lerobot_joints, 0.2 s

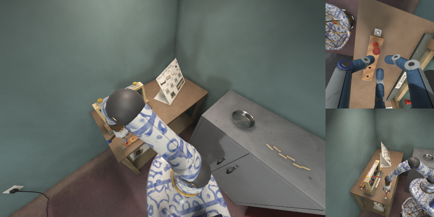R joints -53 38 -9 110 9 26 25, 391 323 113, 9 5 -99, 97 22 10, 26, tips 0 -21 146, 18 10 146, -18 11 146. Torso joints 576. Base. Camera 14 135 835, 61 -14 -78, -22 -97 0
{"j1.pos": -52.7, "j2.pos": 38.4, "j3.pos": -9.1, "j4.pos": 110.2, "j5.pos": 8.6, "j6.pos": 26.3, "j7.pos": 25.2, "grip.pos": 18, "thumb_x.pos": 0.0, "thumb_y.pos": -20.9, "thumb_z.pos": 146.4, "index_x.pos": 18.0, "index_y.pos": 10.3, "index_z.pos": 146.3, "middle_x.pos": -18.1, "middle_y.pos": 10.8, "middle_z.pos": 146.1, "t1.pos": 576.4, "forward.pos": 0.0, "left.pos": 0.0, "turn_left.pos": 0.0}

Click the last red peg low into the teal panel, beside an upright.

{"j1.pos": -51.6, "j2.pos": 41.2, "j3.pos": -7.2, "j4.pos": 105.4, "j5.pos": 8.9, "j6.pos": 33.6, "j7.pos": 25.7, "grip.pos": 18, "thumb_x.pos": 0.0, "thumb_y.pos": -20.9, "thumb_z.pos": 146.4, "index_x.pos": 18.1, "index_y.pos": 10.3, "index_z.pos": 146.3, "middle_x.pos": -18.7, "middle_y.pos": 10.7, "middle_z.pos": 146.3, "t1.pos": 576.3, "forward.pos": 0.0, "left.pos": 0.0, "turn_left.pos": 0.0}
